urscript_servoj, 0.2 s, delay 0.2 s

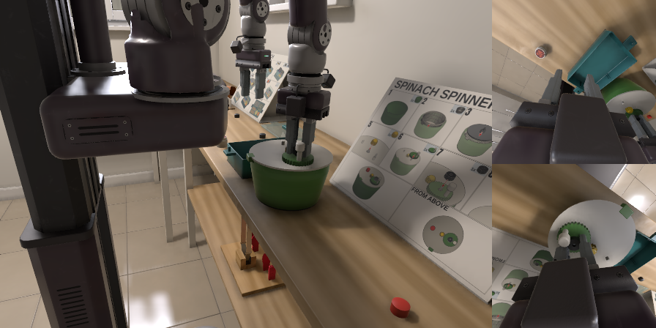R joints -26 10 44 111 0 14 166, 313 -66 135, 0 0 -100, -64 77 0, 23. L joints 17 7 30 122 1 21 13, 322 266 191, 0 0 -100, 50 -87 0, 45. Torso joints 830. Base. Camera 9 -627 364, 29 87 -39, 95 -31 2
servoj([-0.4505, 0.1827, 0.7712, 1.9356, 0.0031, 0.2490, 2.8966]) # right
rq_move(192) # right
servoj([0.2889, 0.1214, 0.5286, 2.1292, 0.0107, 0.3581, 0.2192]) # left
rq_move(133) # left
set_torso([0.830])
set_base([0.000, 0.000, 0.0000])

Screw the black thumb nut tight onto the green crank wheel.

servoj([-0.4511, 0.1806, 0.7748, 1.9386, 0.0117, 0.2388, 2.9318]) # right
rq_move(151) # right
set_base([0.000, 0.000, 0.0003])
